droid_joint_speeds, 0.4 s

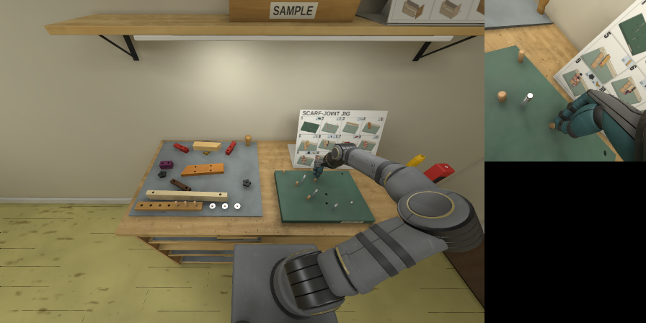R joints 77 49 64 101 -51 42 4, 470 -193 926, -27 -1 -96, 96 0 -27, 0, tips 13 35 104, 20 40 105, 5 38 102. Torso joints 574. Base. Head 0 49. Camera 14 159 1544, 66 0 -75, 0 -100 0

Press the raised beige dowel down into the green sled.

[0.05, -0.01, 0.09, -0.01, 0.02, 0.07, -0.01, 1.00, -0.002, -0.041, 0.012, 0.006, 0.031, 0.007, 0.001, 0.027, 0.004, 0.001, 0.000, 0.000, 0.000, 0.00, 0.00]
